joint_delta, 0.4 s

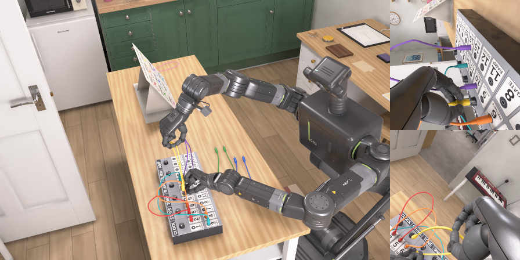R joints 129 13 -87 43 84 -85 31, 684 -133 351, 0 0 -100, 100 -1 0, 0, tips 18 40 106, 19 52 108, 7 45 62, -10 43 56, -22 42 51. L joints 96 11 -87 71 90 -27 -65, 662 -139 109, 73 -27 -62, 28 96 -10, 4, tips 15 -37 124, 24 -56 126, 6 -56 125, -11 -43 56, -22 -41 51. Torso joints 176. Base. Camera 1051 780 1213, -34 -70 -63, -87 49 -6

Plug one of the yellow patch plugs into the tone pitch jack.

R491512499529496506517501t503520485i504481485m500499501r499499500l501500500 L498493505477549479479496t502485495i498507498m500507497r500500500l500500500 T501 B500500500
